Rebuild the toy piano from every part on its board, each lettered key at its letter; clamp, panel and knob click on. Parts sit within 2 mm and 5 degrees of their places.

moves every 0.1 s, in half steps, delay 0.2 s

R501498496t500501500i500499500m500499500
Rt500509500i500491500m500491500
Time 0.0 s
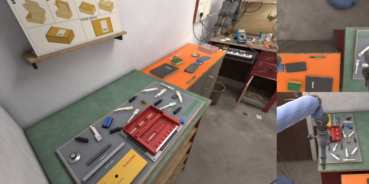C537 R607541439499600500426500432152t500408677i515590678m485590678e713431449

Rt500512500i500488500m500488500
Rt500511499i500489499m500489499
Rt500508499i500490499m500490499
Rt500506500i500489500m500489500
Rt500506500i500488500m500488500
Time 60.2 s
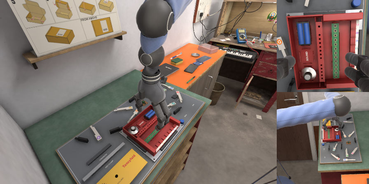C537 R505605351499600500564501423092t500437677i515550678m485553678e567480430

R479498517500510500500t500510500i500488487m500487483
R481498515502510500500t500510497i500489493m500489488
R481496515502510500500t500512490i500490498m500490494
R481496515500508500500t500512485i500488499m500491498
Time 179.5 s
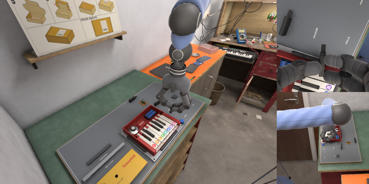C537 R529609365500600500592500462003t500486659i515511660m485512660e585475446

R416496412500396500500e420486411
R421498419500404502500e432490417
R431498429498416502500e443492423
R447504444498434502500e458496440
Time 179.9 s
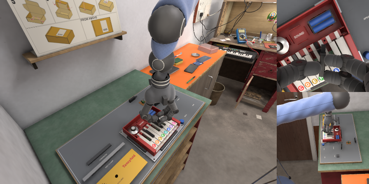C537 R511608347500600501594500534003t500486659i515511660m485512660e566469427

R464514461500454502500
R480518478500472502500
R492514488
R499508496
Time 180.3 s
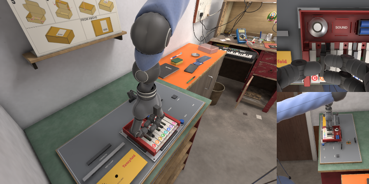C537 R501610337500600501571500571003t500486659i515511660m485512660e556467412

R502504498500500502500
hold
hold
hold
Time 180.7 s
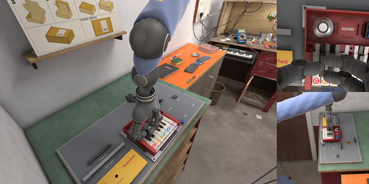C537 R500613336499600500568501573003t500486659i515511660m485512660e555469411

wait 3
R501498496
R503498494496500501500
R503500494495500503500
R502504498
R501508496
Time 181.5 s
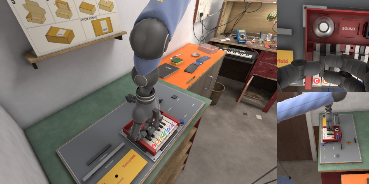C537 R500613336499600499568502573003t500486659i515511660m485512660e555470412

R501510496
R501510496
R502508498
R502504498
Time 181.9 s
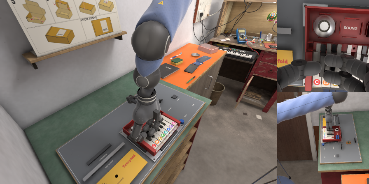C537 R500614336498600498568503573003t500486659i515511660m485512660e555471413

hold
hold
Ri500498499m500499500
Rt500501500i500499500
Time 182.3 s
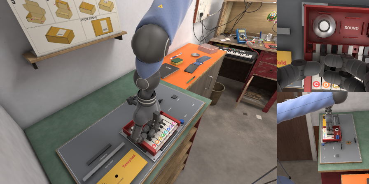C537 R500616336498600498568503573003t500486659i515511660m485512660e555472413

Rt500499500i500501500m500501500
Rt500497500i500503500m500503500
Rt500496500i500504500m500504500
Ri500505501m500504500
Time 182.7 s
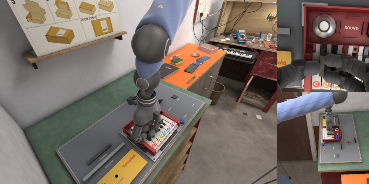C537 R500616336498600498568503573004t500485659i515511660m485512660e555472413

Rm500504500
Ri500504501
Ri500504501
Ri500504501
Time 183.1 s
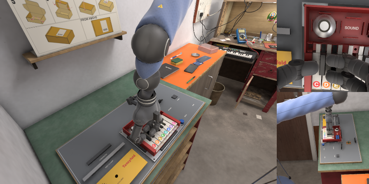C537 R500616336498600498568503573011t500482659i515514660m485516660e555472413

hold
R502494498m500499500
R502488502500504500500
R506484511500512500500i500502501
R512484526500524500500i500499500m500501500
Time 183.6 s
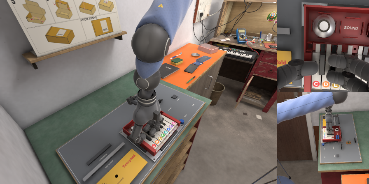C537 R500615336498600498569503573013t500481659i515518660m485517660e555472413

R518488548500544500500
R524494569502562498500e538512558
R531498591502578498500e550516570
R534498604502590498500e561518578
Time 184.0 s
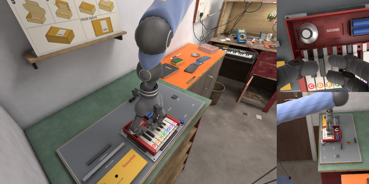C537 R503613344497600498584503554014t500481659i515518661m485517660e559472419

R537498610500596498500e572520584
R536496608500596498500
R536496608501596496500
R535500602501590496500
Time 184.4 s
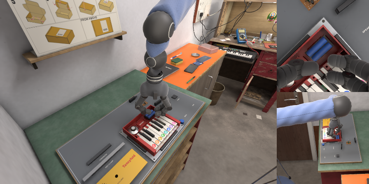C537 R510613366498600500600502491014t500481659i515517661m485518660e572475435

R529506588502578498500e562522554
R523512567502562498500e546520539
R515512541500540498500e528516523
R510508522500522500500
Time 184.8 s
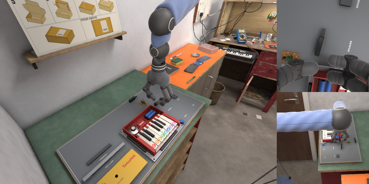C537 R517614387499600500576500435014t500481659i515517661m485518660e588480450

R505502509502510500500
R504500503
R502498500
R502498500500502500500
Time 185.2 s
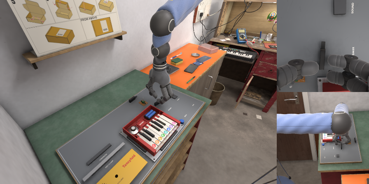C537 R518616392500600500565500424014t500481659i515517661m485518660e593482453

hold
R500498498500500500500
hold
hold
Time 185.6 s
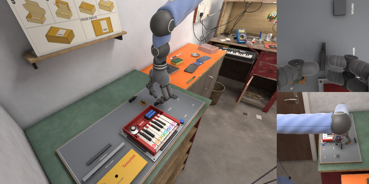C537 R519616392500600500564500423014t500481659i515517661m485518660e593482454

hold
R502500498
R502504498
R503510496500498500500
R501514496
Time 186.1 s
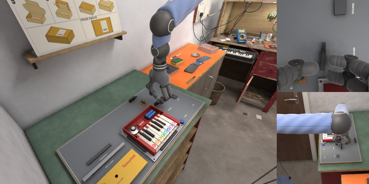C537 R519617392500600500565500424014t500481659i515517661m485518660e593482453

R501516496
R500514498
R502510498
R502504498
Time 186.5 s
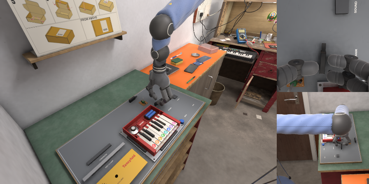C537 R519620392500600500565500424014t500481659i515517661m485518660e592484453

hold
hold
Rt500504500i500495500m500496501
Rt500505500
Rt500505500i500494500m500495500
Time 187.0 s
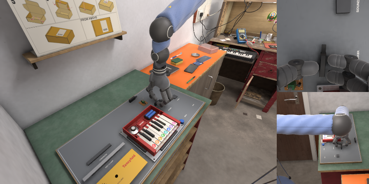C537 R519622392500600500565500424014t500481659i515517661m485518660e592485453

Rt500504500i500494500m500494500
Rt500504500i500494500m500494500
Rt500500499i500499499m500499499
Rt500502497i500498497m500499498
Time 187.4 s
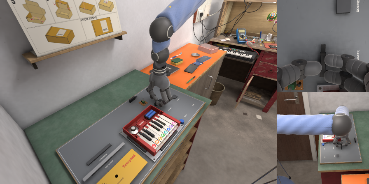C537 R519622392500600500565500424003t500486659i515512661m485513661e592485453

Rt500503497
R501496496t500504498i500496498m500498499
R501486494500498500500
R501472492500492500500
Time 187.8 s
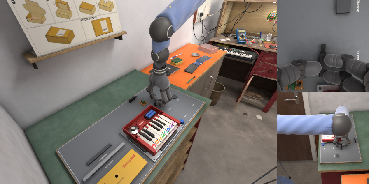C537 R519622392500600500565500424003t500486659i515512660m485512660e592485453

R499452482500482500500
R496440467500468500500e487460483
R493444450502450500500
R491460437502436498500
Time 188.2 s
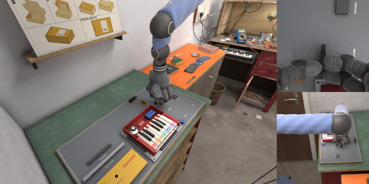C537 R519617390500600500570500429003t500486659i515511661m485512660e592482453

R489480427500424498500
R486492420500416500500e446484452
R486498418500414500500e446480450
R486496418500414500500e445484445
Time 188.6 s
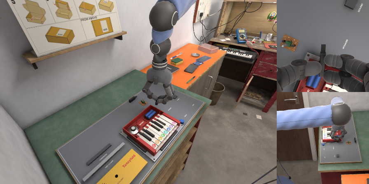C537 R516608378500600501594500466003t500486659i515511661m485512660e585474446

R488496419498416500500e451482446
R490498421498418500500
R490500429498426500500
R492500442500438502500
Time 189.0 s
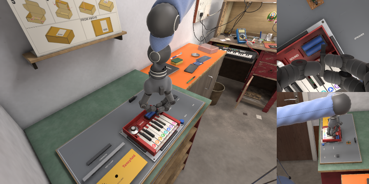C537 R513608361500600501596500528003t500486659i515511661m485512660e573470434

R493508458500454502500
R497516471498470500500
R499518484498484500500
R499512492
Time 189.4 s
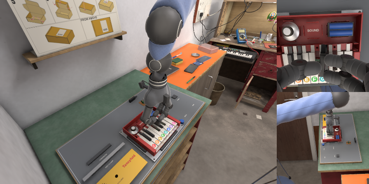C537 R511609349499600501573500568003t500486659i515511661m485512660e565468425

R501506496
hold
hold
hold
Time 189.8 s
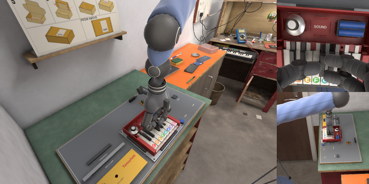C537 R510613347500600500568500573003t500486659i515511661m485512660e563470423

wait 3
R502498498500500502500
R501498496
R501500494498502502500
R501504494
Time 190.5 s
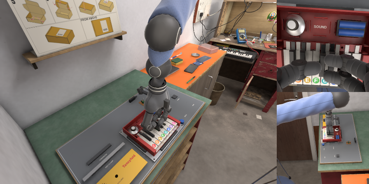C537 R510613347499600500568501573003t500486659i515511661m485512660e563470423

R503508496
R500510498e496504497
R500508498e496506497
R502506498
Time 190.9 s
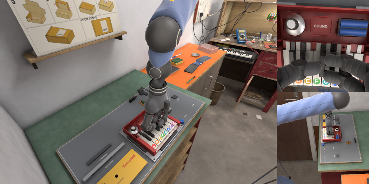C537 R510614347498600499569502573003t500486659i515511661m485512660e563471424

R502504498
hold
hold
hold
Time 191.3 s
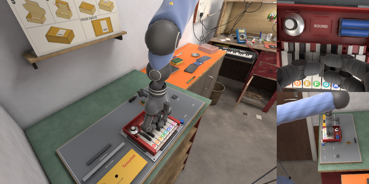C537 R510616347498600499569502573003t500486659i515511661m485512660e563472424

Rt500502499i500498499m500499500
Rt500499500i500501500m500501500
Rt500498500i500502500m500502500
Rt500497500i500503500m500503500
Rt500496500i500505500m500505500
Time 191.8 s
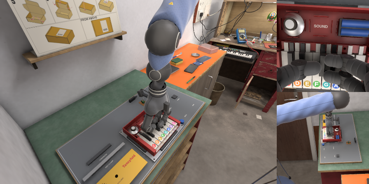C537 R510616347498600499569502573004t500485659i515511660m485512660e563472424

hold
Ri500505501m500504500
hold
R502496498m500503501
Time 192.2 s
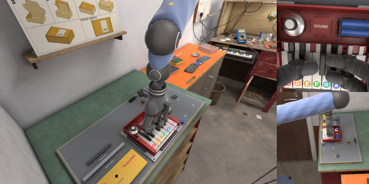C537 R510616347498600499569502573011t500481659i515515660m485516660e563472424

R502490498i500503502m500501501
R500486500500508500500
R497482504500518500500i500501500m500499500
R494484511502534500500i500499499
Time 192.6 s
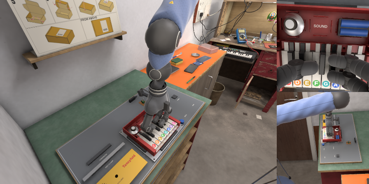C537 R510615347498600499569502572015t500481659i515518661m485518661e563472424

R489490518502554498500
R485496526500572498500e507522516
R484498534500588498500e511526520
R481498537502596498500e512526522
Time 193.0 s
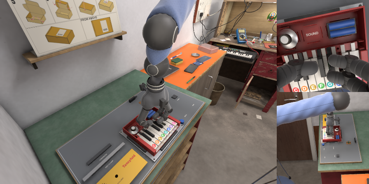C537 R508613350499600500588501547014t500481659i515518661m485518661e565472426

R481498537502598498500e512532522
R481498537500600498500e514532523
R483498538500600498500e516530523
R481496537500600498500e516532523
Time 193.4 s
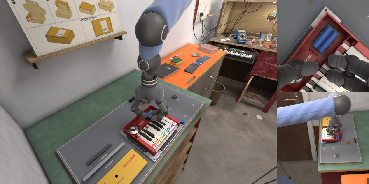C537 R504613359501600500598499479014t500481659i515518660m485518661e567477430

R481496537500600498500e518534526
R481498537498602498500e521534528
R481498537498600500500e522534526
R483498540500600500500e520534524
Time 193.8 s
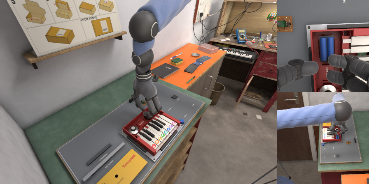C537 R500613367502600498558497419014t500481659i515518660m485518661e571483436

R481496537500600500500e524532527
R483498538498600500500e526532527
R483498538498600502500e526530525
R481494537500600502500e524526525
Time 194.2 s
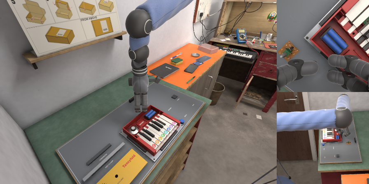C537 R496613376500600496488496401014t500481659i515518660m485518661e576489441

R483498536500600502500e519528520
R482498535500600502500e516528515
R481500537499600504500e516528513
R483500538501600504500e512528510
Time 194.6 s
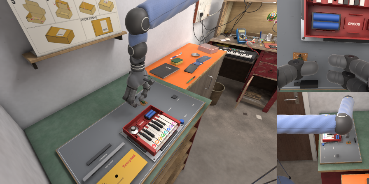C537 R492612384495600496425494435014t500481659i515518660m485518661e581495446

R481492537501600504500e507520507
R483500536502600502500
R482498535502598502500
R484500532502586502500e489494492
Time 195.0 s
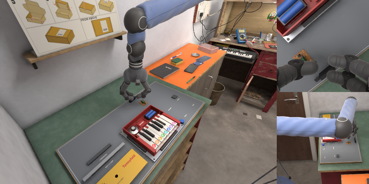C537 R488613393492600500400492502014t500481659i515518660m485518661e583499448

R488510524502572502500e484484489
R491508517504552503500e486492489
R496508509504530503500
R499504504502514502500
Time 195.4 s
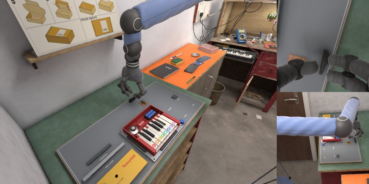C537 R485615400492600505419491558014t500481659i515518660m485518661e582499447

R500502500500508500500
R500500498500504500500
R500498498
hold
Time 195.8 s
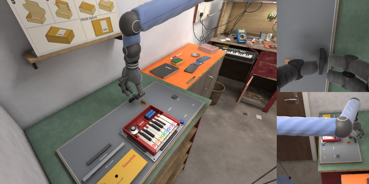C537 R484616401492599507426490566014t500481659i515518660m485518661e581500446

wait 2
R500500498
R498506498
R498512498
R500514498
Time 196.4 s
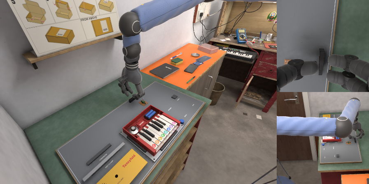C537 R484617401492599507426490566014t500481659i515518660m485518661e581501446

R502516498
R502514498
R500510498
hold
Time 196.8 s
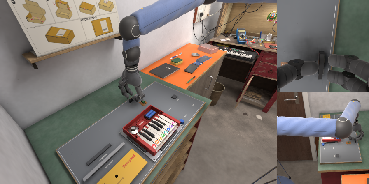C537 R484620401492599507426490566014t500481659i515518660m485518661e580503445

hold
R503496496
hold
hold
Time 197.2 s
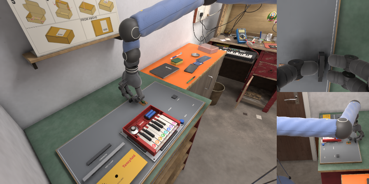C537 R484621401492599507426490566014t500481659i515518660m485518661e580504445

R500498498t500504500i500495500m500495500
Rt500505500
Rt500505500i500494500m500494500
Rt500504499i500494499m500494499
Rt500499499i500499499m500499499
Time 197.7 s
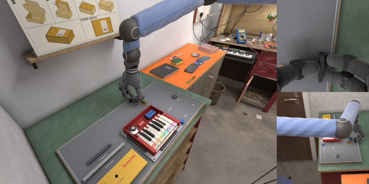C537 R484622401492599507426490566008t500484659i515514661m485514661e580504445

Rt500501498i500499499m500499499
R502496498t500503498i500499499m500499499
R502486498m500498499
R503472496500498500500i500498499
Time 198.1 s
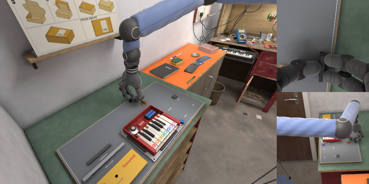C537 R484622401492599507426490566004t500485659i515512660m485512660e580504445

R508454487500490500500m500497499e501476504
R519444475500478500500
R532450455502460500500
R546466435502442500500
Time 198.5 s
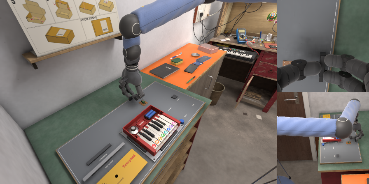C537 R484617401492599507424490564003t500486659i515512660m485511660e581501446

R560484415500424498500e507484505
R568492402498410498500e507488505
R574496395498402498500e502490500
R576500394498400500500e497496495
